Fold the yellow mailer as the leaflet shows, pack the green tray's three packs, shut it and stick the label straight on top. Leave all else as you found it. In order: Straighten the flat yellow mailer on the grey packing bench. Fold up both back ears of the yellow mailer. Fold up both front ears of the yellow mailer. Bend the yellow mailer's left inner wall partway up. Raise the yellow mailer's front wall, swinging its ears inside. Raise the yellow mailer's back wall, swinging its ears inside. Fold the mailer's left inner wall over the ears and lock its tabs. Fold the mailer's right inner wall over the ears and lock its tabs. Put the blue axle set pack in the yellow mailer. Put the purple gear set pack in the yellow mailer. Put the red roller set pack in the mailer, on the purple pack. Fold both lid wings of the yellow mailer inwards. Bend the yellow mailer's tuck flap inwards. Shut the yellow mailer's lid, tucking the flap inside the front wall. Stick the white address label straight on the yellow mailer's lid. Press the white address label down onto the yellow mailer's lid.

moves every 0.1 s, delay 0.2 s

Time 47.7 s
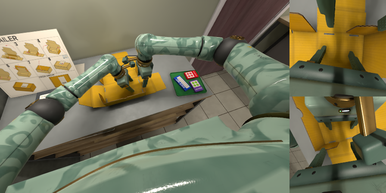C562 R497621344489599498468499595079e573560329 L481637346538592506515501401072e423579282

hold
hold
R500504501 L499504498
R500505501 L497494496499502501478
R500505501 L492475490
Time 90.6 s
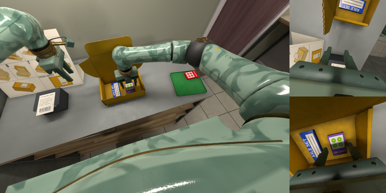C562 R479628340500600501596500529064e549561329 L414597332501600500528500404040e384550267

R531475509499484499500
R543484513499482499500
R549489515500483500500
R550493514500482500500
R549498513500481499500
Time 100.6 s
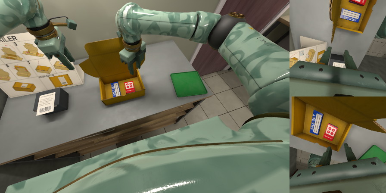C562 R491598343499600500557500582040e563546333 L421585339500600500529500404040e390541275

R511481510499482500500 L506498506
R510481514500482500500 L507498506500499500500
R508482517500482499500 L506498506
R506485518500483499500 L506498506
R502490518500483500500e496503500 L506499506
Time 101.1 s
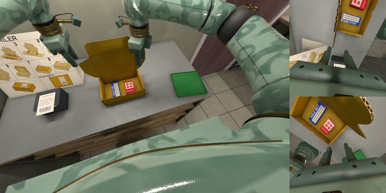C562 R497588348499600499527501596040e567542333 L425584342500600499529499404040e393540279

R499494518501482500500e492507500 L507499506
R497497518501482500500 L506499506
R494498520500482500500 L506499506
R492499521500482500500 L506499506
R491500521501484500500 L505499506
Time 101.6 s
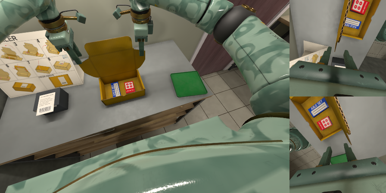C562 R498583358500600499493501600040e564543333 L428583346500600499529499404040e397540282

R494500513501490500500 L504499503
hold
hold
hold
R500508500500500500490 L500508500499499500490
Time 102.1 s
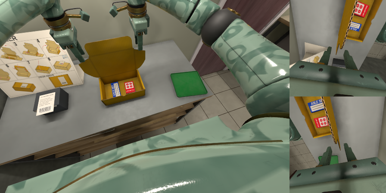C562 R495583367500600499470501596040e556544333 L430583348500600499529499404040e400540284

R499516501 L500516500
R499519502500501500500 L500519499500499500500
R500516501 L500516499
R500510500 L500510499
R500504500
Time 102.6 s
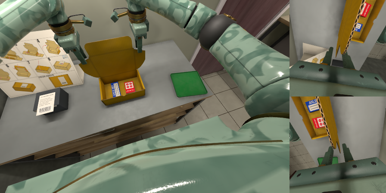C562 R494588367500600499471501596030e556548332 L430589348500600499531499405030e400543284

R500501500 L500503499
hold
hold
R500500500501500500470 L499502499499500501470
hold
hold
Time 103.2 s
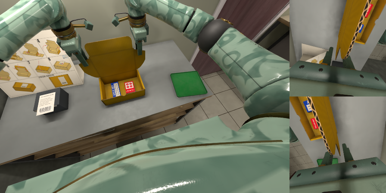C562 R494591367500600499471501596030e556550332 L430591349501600499531499405030e400544284

hold
hold
hold
R501500498500508500500 L501501497500492501500
R502499496501516500500 L502500495500484501500
R501498495501519500500 L502499495500481501500
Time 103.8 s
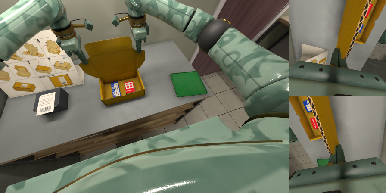C562 R494591367500600499471501596002e556550332 L430591348501600499531499405001e400544284

R501498495501519500500 L502499496500480501500
R500498496501520500500 L501498497500480501500
R499498498501520500500 L501498498500480501500
R498498499501519501500 L501499499500481501500
R498499499501519501500e501500500 L501500500500480501500
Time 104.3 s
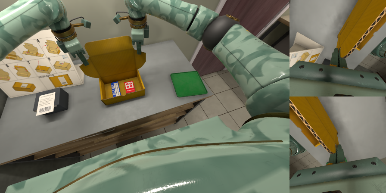C562 R495591365500600500504500600002e559547333 L431590346500600501560500420001e398542282

R498499499501519501500 L502500500500480501500
R497499500501519501500 L502500500501481501500
R497499500502519501500 L502500501501481500500
R497499500502519501500 L502500502501481500500
R496499501502519502500 L503500503501481500500
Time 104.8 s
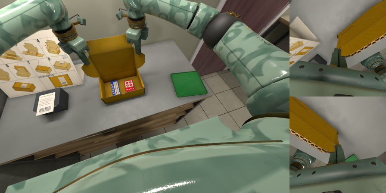C562 R494591365500600502539499592001e558546333 L432590347499600503584502446001e398540282

R496499502502520502500 L503500503501480500500
R495499502502520502500 L503500504501480500500
R495499503502519502500 L502500504501481500500
R495499503502518502500 L503500505501481500500
R495500503503518503500 L503501505502481499500
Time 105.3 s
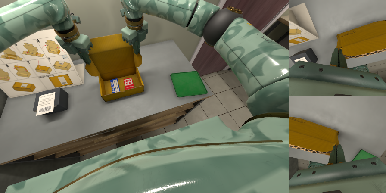C562 R491591365499600504569498572001e557543333 L434591349498600505598503479001e399538283

R494500503504519503500 L503501505503481499500
R493500503504519504500 L503501505504482499500
R494500502504518504500 L504501504504482499500
R495500501505517504500 L504502504505483500500
R496501500508513505500 L503503502507486501500
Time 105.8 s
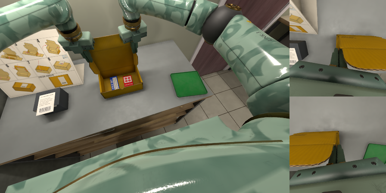C562 R489591368497600509590498543001e556542333 L435591352497599510599501515001e400536284

R497503499511509506500 L501505499511491502500
R500506497515504506500 L501508496514497504500
R502509495518500506500 L501510495516500505500
R503511495519499506500 L501512494517500506500
R502513495519500505500 L501514493517500506500e488518488
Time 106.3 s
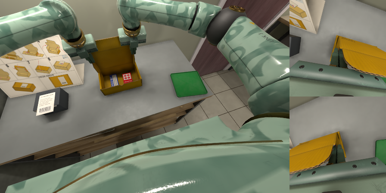C562 R487593368492596526597501524001e561544333 L436593353491596527594499535001e396537281

R502513494519500505500e514521495 L501515493517500506500e490520489
R502514494519500506500 L501516493517500505500
R503515494518500506500 L502518493517500505500
R503516493518500505500 L502519492517500505500
R502517492519500505500 L501520491517500506500
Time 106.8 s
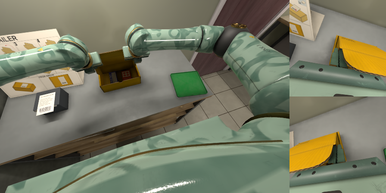C562 R488601364482580557597503525001e570554331 L437600350482580558594497534001e390545275

R502517493518500505500 L501520492516500506500
R502518494518500505500e502523490 L501521493516500506500
R502518495519500505500e500523490 L501522494516500506500
R501518496519500505500e498523490 L500521495516500506500
R501516496518500504500 L500520495515500506500
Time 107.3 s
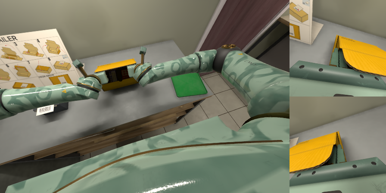C562 R489610361475554580596504527002e573567326 L438610346475553581595496532001e390560270

R501510497511500503500 L500514497508500503500
R500503498504500501514 L500507498502500501514
hold
R500500500
hold
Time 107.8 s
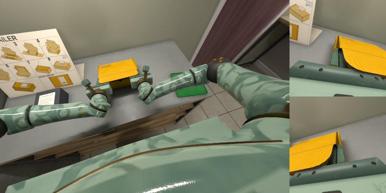C562 R490617359473532591596503528013e572576322 L439617344472531591595497530001e393571268

hold
hold
Re503505496
R500499499e507515489
Re509522483
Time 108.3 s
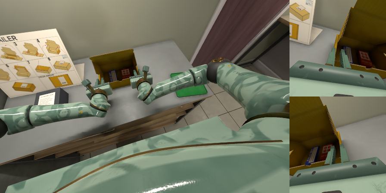C562 R490617359473532591596503528015e572576322 L439617344472532590595497531015e393571268

Re509525480
Re508524479
Re506524477
Re504519481
hold
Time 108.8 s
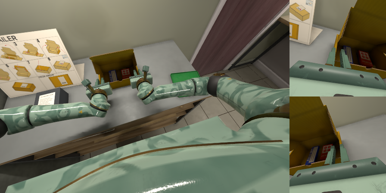C562 R490617359473532591596503528015e576587313 L438617344472532590595497531015e393571267

R500500500
hold
hold
R501499497500500500514 L500499496e499497500
R504494484 L498493482e492497492
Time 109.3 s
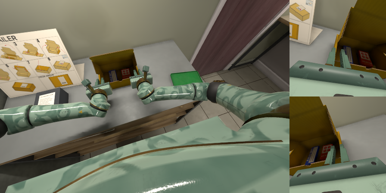C562 R490617359473532591596503528015e577591308 L438617344472532590595497531015e393571267

R508490471500498499500 L495487468499500500540e484498483
R507489468502494497500 L485488469498502501540e477491479
R504490471503491494500 L478492480495504502531e475481481
R501491474504490492500 L483496492491506504500e481475490
R498490473504489492500 L492497498487508506500e488473498
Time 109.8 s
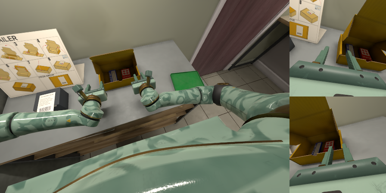C562 R493613348468532589594500534029e581592306 L434613333474535590596499529057e387568262

R497489476504488493500 L496498501485509506500e491471502
R495488481504488493526 L496498502485510506500e493471503
R494489489503489492500 L496498503485510506500e494472503
R493487495503489492500 L496498504485509506500e496473504
R494485498504489493500 L496497504485509506500e499473506
